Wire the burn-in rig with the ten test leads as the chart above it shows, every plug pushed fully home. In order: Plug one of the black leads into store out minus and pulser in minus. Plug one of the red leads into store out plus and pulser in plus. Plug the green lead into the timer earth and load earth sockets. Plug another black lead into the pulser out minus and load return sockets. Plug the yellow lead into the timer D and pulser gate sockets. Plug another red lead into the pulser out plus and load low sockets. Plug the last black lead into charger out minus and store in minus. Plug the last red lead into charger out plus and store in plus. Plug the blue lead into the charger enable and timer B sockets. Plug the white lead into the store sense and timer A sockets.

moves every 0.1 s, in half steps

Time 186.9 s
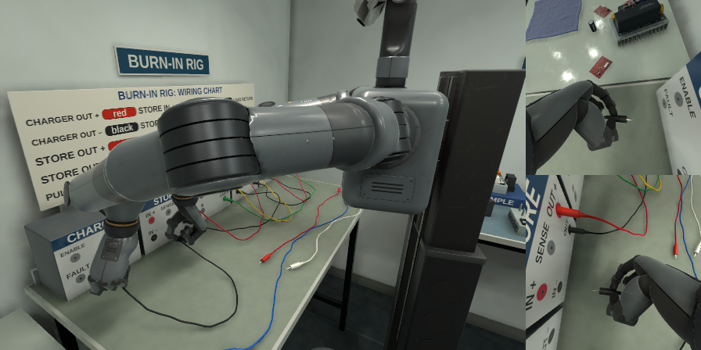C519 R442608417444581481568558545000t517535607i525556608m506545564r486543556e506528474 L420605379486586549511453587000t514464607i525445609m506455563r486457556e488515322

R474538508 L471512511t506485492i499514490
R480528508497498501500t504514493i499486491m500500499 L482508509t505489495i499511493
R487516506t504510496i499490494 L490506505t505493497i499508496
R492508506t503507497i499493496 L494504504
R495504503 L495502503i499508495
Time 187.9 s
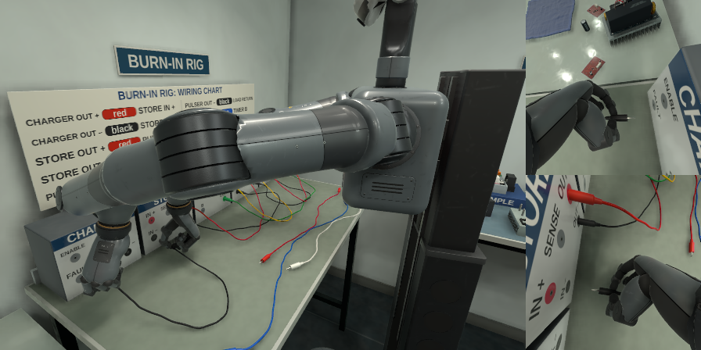C519 R438613419444580479568559545000t517534607i525556609m506545563r486543556e507533471 L415607381486586549512453587000t515465608i525445609m506455563r486457556e485518326

R493500508502500501500
R484502516503500503500
R475504519503500503500
R470504522503500503500
R473500518
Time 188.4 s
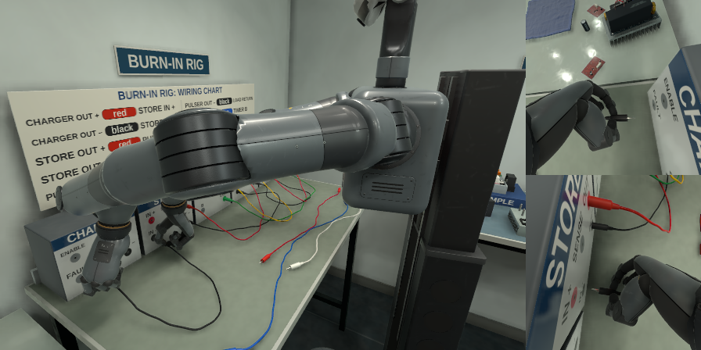C519 R432614423442580482566559546000t518534607i525556609m506545563r486543556e507534469 L415607381486586549512453587000t515465608i525445609m506455563r486457556e485518326

R481500513
R489500509
R492498506
hold
hold
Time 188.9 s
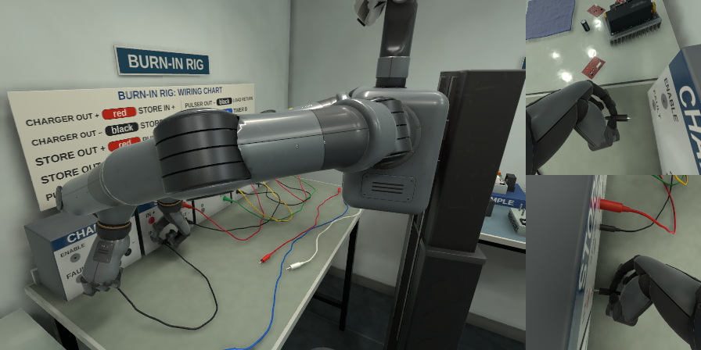C519 R429614425442580482566559546000t517534607i525556609m506545563r486543556e507534467 L415607381486586549512453587000t515465608i525445609m506455563r486457556e485518326

hold
hold
hold
R498496506494496492500t503510495i499491494
R496494511490494486500i499490494
R494496513490500491500
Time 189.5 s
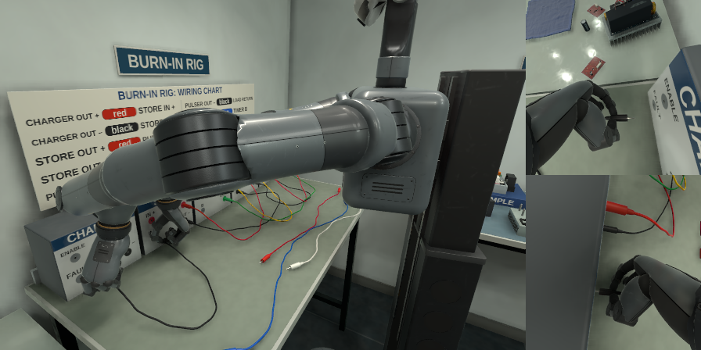C519 R429613426447582477568557546000t517534607i525556609m506545563r486543556e507534466 L415607381486586549512453587000t515465608i525445609m506455563r486457556e485518326

R489498509492506497500t504512495i499489493
R489500509487506502500t504514493i499487491
R488500511479506508500t505516492i499485490
R487500515473506512500t506518490i499483488
R487500513468504515500t507520489i499481486
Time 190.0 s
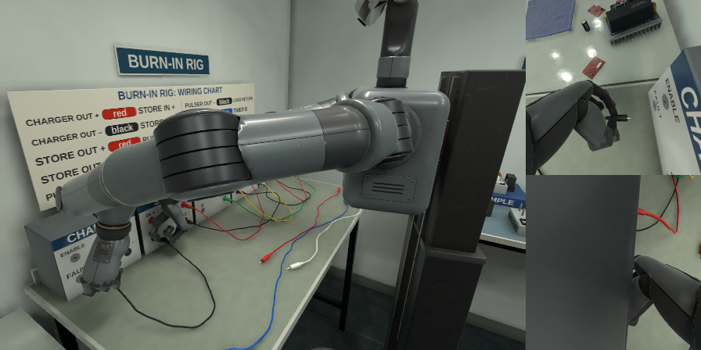C519 R427613427443575467568566533000t515535607i525556609m506545563r486543556e508536475 L415607380486586549512453587000t515465608i525445609m506455563r486457556e485518326

R490500511469502517500t507522487i498479484
R489498513475502517500 L499500502
R488500511497502503500t508521487
R487502508518502489500i498478483
R488500511529502482500
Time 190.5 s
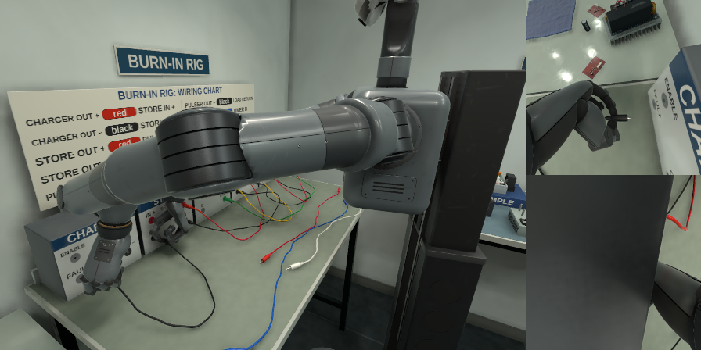C519 R426613427439569461565572525000t514537607i525556609m506545563r486543556e509538481 L416607381486586549512453587000t515465608i525445609m506455563r486457556e485518326

R489498513531500483500
R489498513526500485500
R487496515523502489500
R487494513520502492500
R487494515504500499500
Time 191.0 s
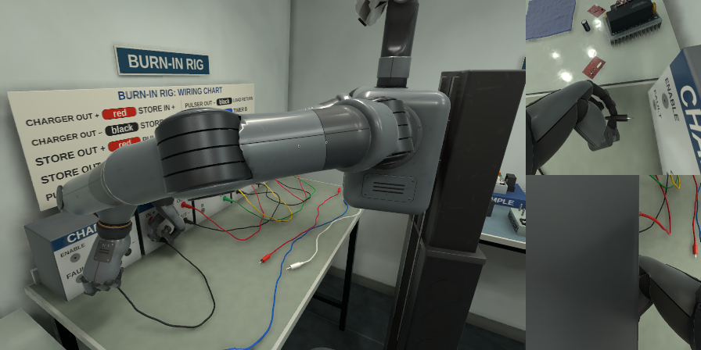C519 R426613427450584478574555539000t514538606i525556609m506545563r486543556e509536453 L416607381486586549512453587000t515465608i525445609m506455563r486457556e485518326

R487496515491500510500
R487498515483500513500t507519488i498479484 Lt502491496
R486498516478500516500 L498502506
R486498516475500517500
R486498516481500513500
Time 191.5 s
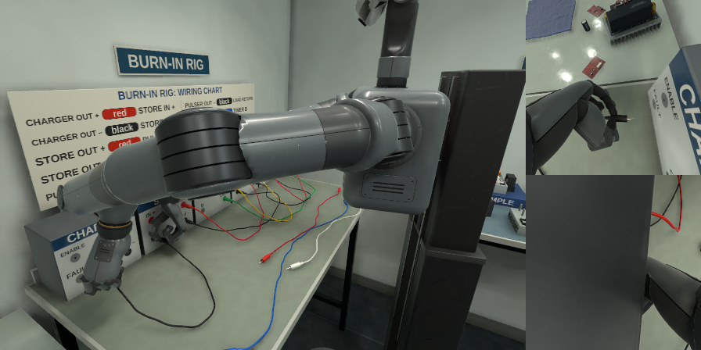C519 R426613427441573465567568529000t513538606i525556609m506545563r486543556e508537476 L416607381486586549512453587000t514465607i525445609m506455563r486457556e485518326

hold
hold
hold
R493498508t507516491i499482487
R501498503t503507496i499491495
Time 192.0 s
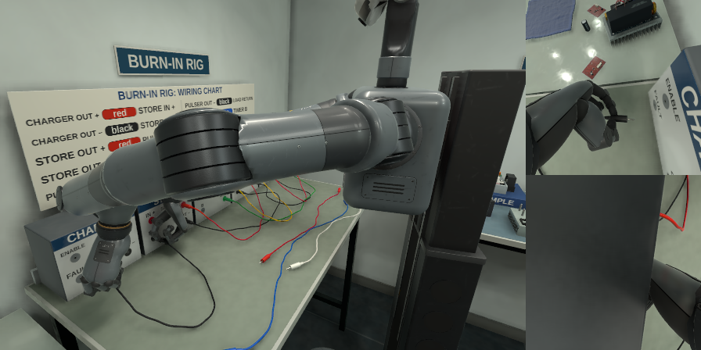C519 R426613427440570463566570526000t513538606i525556609m506545563r486543556e509537479 L416607380486586549512453587000t514465607i525445609m506455563r486457556e485518326

Rt500499500i500500501
R499498502i500501500
R499498502t500499500i500502500 L500498500
R500500500t500498499i500502499 L500498500
R503498499t500495500i500504499m500500501r500500501 L506502508
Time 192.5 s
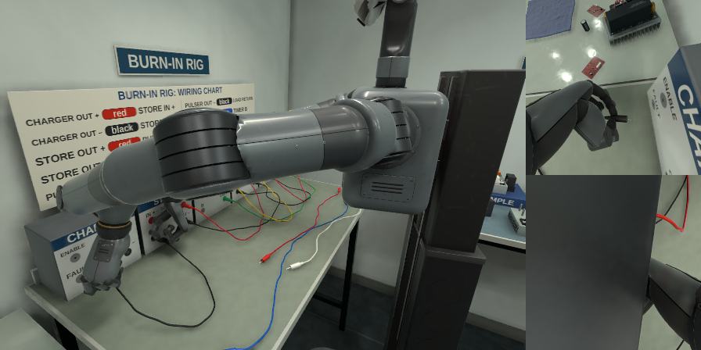C519 R426613427439570463566571526000t512535606i525559609m506545563r486543556e509537480 L415607381486586549512453587000t514465607i525445609m506455563r486457556e485518326

R507494498t503490501i501509500m500499505r500499505 L516504520
R515486499t504492501i501507500m500498507r500497506 L529504535
R527482502502498501500t504495501m500499508r500498507 L539506547
R540482511m500500506r500499505 L548508560
R553484524502498501500m500501504r500500504 L549508563
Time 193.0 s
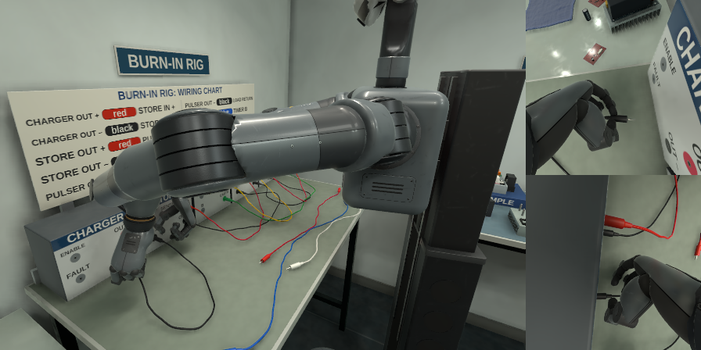C519 R433609428439570463565571528012t517526607i526567609m506543573r487540565e510534488 L425609393486586549512453587000t514465607i525445609m506455563r486457556e484518328

R566488537504496501500m500501503 L540510557
R573490545504494501500 L527512547
R570492544504494501500m500500501 L510512533
R559494538504496501500 L498510520
R542496526 L494508511
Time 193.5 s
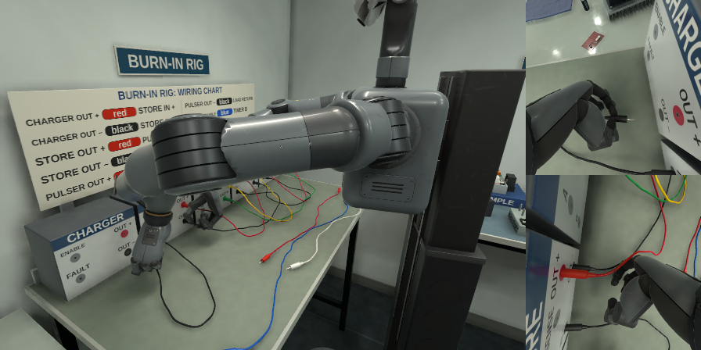C519 R451606439439570463562571533013t517526607i526567609m506544575r487540566e518529508 L429612403486586548512453587000t514465607i525445609m506455563r486457556e481521334

R527498515503498499500 L494506504
R515498507t501500500
hold
R500500500500500500500
hold
hold
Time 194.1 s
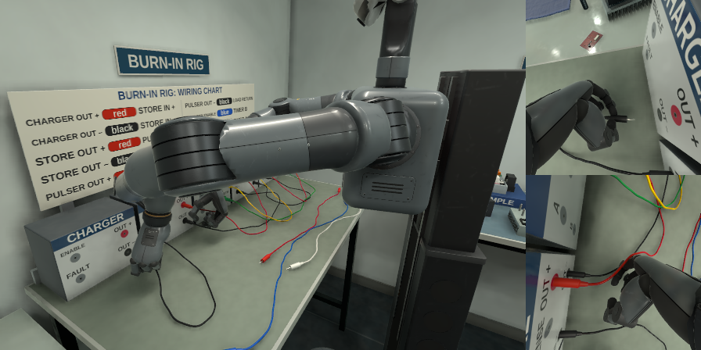C519 R454606441440570463562571534012t518526607i526567609m506544575r487540566e519528511 L429613403486586549512453587000t514465607i525445609m506455563r486457556e480521335

L491502503504494501500
L480506508506488502500
L472508516506486500500
L466508520508486501500
L469504517
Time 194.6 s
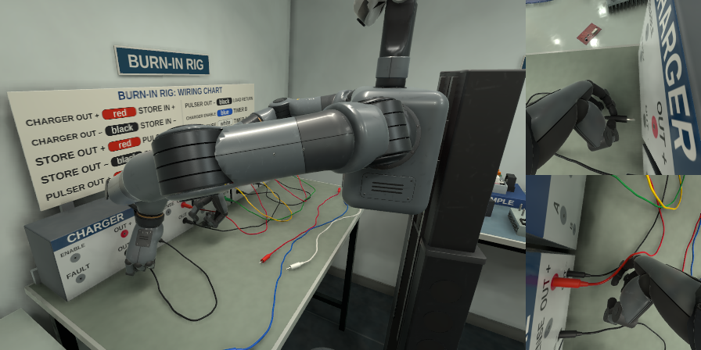C519 R454606441440571463562571534012t518526607i526567609m506544575r487540566e519528511 L422615407480583551503448585000t514465607i525445609m506455563r486457556e479524339

L477502513t504490495i499509495
L487500508t504492496i499507496
L492498504
L497498503
hold
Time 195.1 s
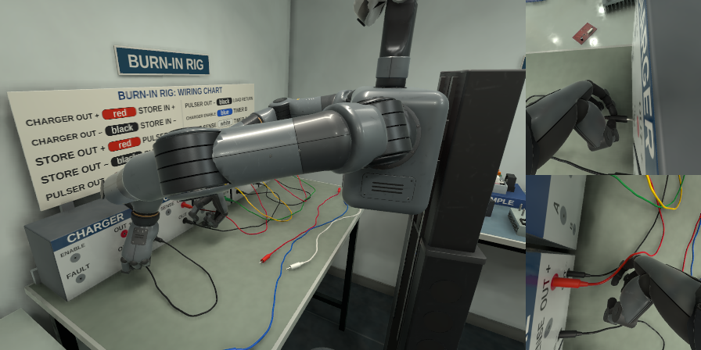C519 R454606441440571463562571534012t518526607i526567609m506544575r487540566e519528511 L419615409480583552504448585000t514465607i525445609m506455563r486457556e478526342

hold
hold
hold
L496492501493502489500t504489494i499510494
L492486504488504479500t505489494
L491490510494502481500t505487494i499511493
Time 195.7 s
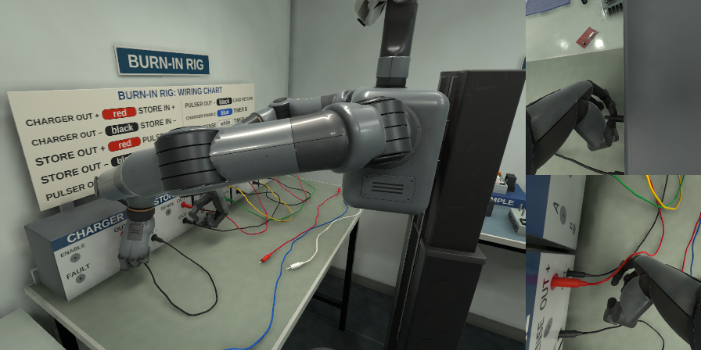C519 R454606441440571463562571534012t518526607i526567609m506544575r487540566e519528511 L418613409489587547500452588000t514465607i525445609m506455563r486457556e477526346

L488496511497496491500t506485492i499513491
L489498509492494499500t506483491i499515490
L490496511485494508500t507481489i499517488
L489500513477496513500t507479488i498519486
L491500514471498518500t508478486i499521484
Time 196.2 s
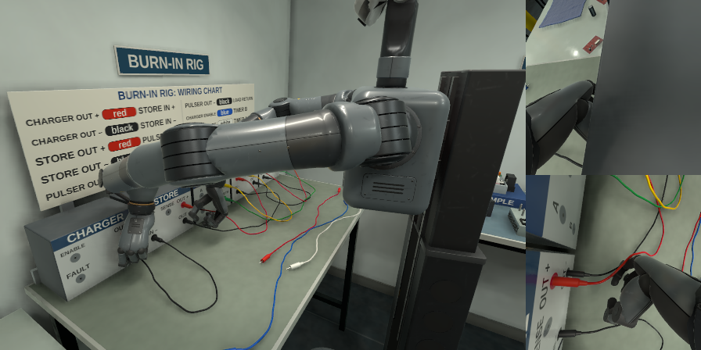C519 R454606440440571463562571534012t518526607i526567609m506544575r487540566e519528511 L416613410483593534498465594000t513463607i525445609m506455563r486457556e475526355

L494498513471500518500
R499500504 L493498515476500515500
L492500512497500503500
L489502509520502490500
L487502506530502485500
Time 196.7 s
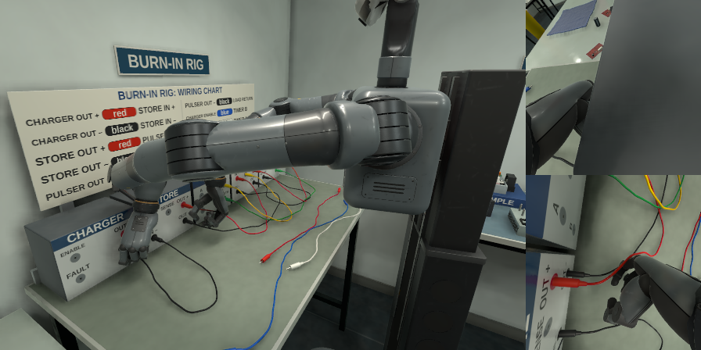C519 R454606441440570463562571534012t518526607i526567609m506544575r487540566e519528511 L416613410481593531498468595000t513462606i525444609m506455563r486457556e475526360

L486498504531502483500
L485496506531502483500
L485496508527502488500
L485496512506502500500
R497502501 L487496515483500513500
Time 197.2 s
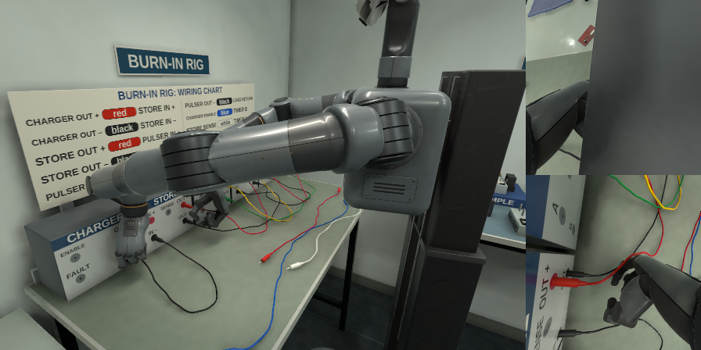C519 R454605440440570463562571534012t518526607i526567609m506544575r487540566e520528511 L416613411490589544495455589000t512461606i525444609m506455563r486457556e476529353

L486498516473500518500t509481488
L485498514473502516500
L483498513484502511500
L484498511
hold
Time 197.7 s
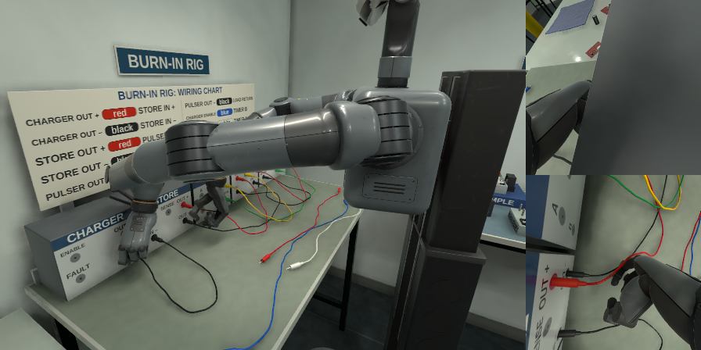C519 R454605441440570463562571534012t518526607i526567609m506544575r487540566e520528511 L415613411481594530498469595000t511461605i525444609m506455563r486457556e475526360

hold
L492498506t507485492i498517488e499490502
L498498499t503495498i500507497
L500498500t500501500i500500501
Li500499500
